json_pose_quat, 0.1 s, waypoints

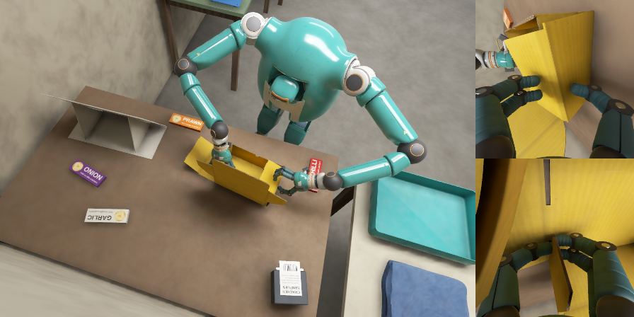R 513 -57 8, 28 26 -92, -21 96 21, 0, tips 0 -10 129, 12 6 130, -12 4 131. L 443 170 81, 29 -79 -54, 18 60 -78, 41, tips 0 32 132, 12 -28 130, -12 -25 130. Base. Camera 948 247 1146, -42 -22 -88, -56 83 5
{"right": {"position": [0.513, -0.057, 0.008], "rotation": [0.154, -0.088, 0.977, 0.121], "gripper": 0.000, "thumb": [0.000, -0.010, 0.129], "index": [0.012, 0.006, 0.130], "middle": [-0.012, 0.004, 0.131]}, "left": {"position": [0.443, 0.170, 0.081], "rotation": [0.171, 0.014, 0.878, -0.448], "gripper": 0.041, "thumb": [0.000, 0.032, 0.132], "index": [0.012, -0.028, 0.130], "middle": [-0.012, -0.025, 0.130]}, "base": [0.000, 0.000, 0.000]}

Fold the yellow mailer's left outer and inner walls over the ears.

{"right": {"position": [0.513, -0.057, -0.002], "rotation": [0.178, -0.087, 0.972, 0.122], "gripper": 0.001, "thumb": [0.000, -0.002, 0.124], "index": [0.012, -0.002, 0.125], "middle": [-0.012, -0.003, 0.127]}, "left": {"position": [0.442, 0.171, 0.081], "rotation": [0.171, 0.026, 0.843, -0.510], "gripper": 0.037, "thumb": [0.000, 0.029, 0.130], "index": [0.012, -0.027, 0.130], "middle": [-0.012, -0.024, 0.129]}}
